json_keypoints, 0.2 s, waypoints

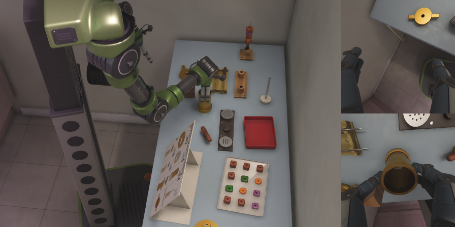R 453 135 849, -2 -4 -100, -27 -96 4, 47, tips 0 -32 144, 12 32 146, -12 33 146. L 228 384 965, 38 30 -87, 8 -95 -29, 126, tips 0 75 145, 12 -74 147, -12 -74 147. Base. Camera 89 -1247 2409, 9 64 -76, 98 -18 -3
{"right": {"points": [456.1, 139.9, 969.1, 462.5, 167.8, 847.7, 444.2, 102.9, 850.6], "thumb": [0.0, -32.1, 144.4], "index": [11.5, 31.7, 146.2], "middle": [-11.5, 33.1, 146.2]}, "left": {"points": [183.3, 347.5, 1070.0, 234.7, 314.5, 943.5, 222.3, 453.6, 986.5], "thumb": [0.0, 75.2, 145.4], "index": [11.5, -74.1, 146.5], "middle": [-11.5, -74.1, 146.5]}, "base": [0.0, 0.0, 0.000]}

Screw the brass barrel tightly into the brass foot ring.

{"right": {"points": [455.7, 139.9, 975.6, 462.8, 161.1, 854.8, 443.3, 112.5, 856.5], "thumb": [0.0, -0.4, 133.9], "index": [11.5, 4.7, 138.2], "middle": [-11.5, 3.8, 137.1]}, "left": {"points": [183.6, 347.8, 1070.0, 235.0, 314.8, 943.5, 222.6, 453.9, 986.6]}}
